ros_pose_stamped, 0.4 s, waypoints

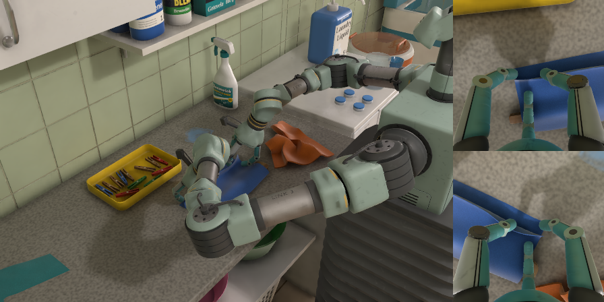R 567 50 28, 36 20 -91, 3 -98 -21, 45, tips 0 -32 147, 25 15 147, -26 15 146. L 550 275 28, 41 -5 -91, 37 -91 21, 45, tips 0 31 147, 26 -15 146, -27 -15 146. Camera -182 974 920, 53 -62 -59, -77 -64 -2
right_pose: {position: {x: 0.5673, y: 0.0504, z: 0.0277}, orientation: {x: -0.978, y: 0.005, z: -0.182, w: 0.105}}
right_gripper: {position: 0.0448}
right_thumb: {thumb_x: 0.0000, thumb_y: -0.0320, thumb_z: 0.1470}
right_index: {index_x: 0.0253, index_y: 0.0148, index_z: 0.1468}
right_middle: {middle_x: -0.0258, middle_y: 0.0152, middle_z: 0.1460}
left_pose: {position: {x: 0.5504, y: 0.2754, z: 0.0277}, orientation: {x: 0.956, y: 0.206, z: 0.197, w: 0.067}}
left_gripper: {position: 0.0449}
left_thumb: {thumb_x: 0.0000, thumb_y: 0.0311, thumb_z: 0.1469}
left_index: {index_x: 0.0257, index_y: -0.0146, index_z: 0.1463}
left_middle: {middle_x: -0.0266, middle_y: -0.0155, middle_z: 0.1460}

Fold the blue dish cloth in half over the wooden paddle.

right_pose: {position: {x: 0.5742, y: 0.0532, z: 0.0308}, orientation: {x: -0.978, y: 0.005, z: -0.181, w: 0.105}}
right_gripper: {position: 0.0642}
right_thumb: {thumb_x: 0.0000, thumb_y: -0.0387, thumb_z: 0.1460}
right_index: {index_x: 0.0334, index_y: 0.0196, index_z: 0.1460}
right_middle: {middle_x: -0.0375, middle_y: 0.0213, middle_z: 0.1465}
left_pose: {position: {x: 0.5585, y: 0.2757, z: 0.0314}, orientation: {x: 0.956, y: 0.207, z: 0.198, w: 0.067}}
left_gripper: {position: 0.0621}
left_thumb: {thumb_x: 0.0000, thumb_y: 0.0384, thumb_z: 0.1468}
left_index: {index_x: 0.0336, index_y: -0.0192, index_z: 0.1466}
left_middle: {middle_x: -0.0349, middle_y: -0.0205, middle_z: 0.1467}
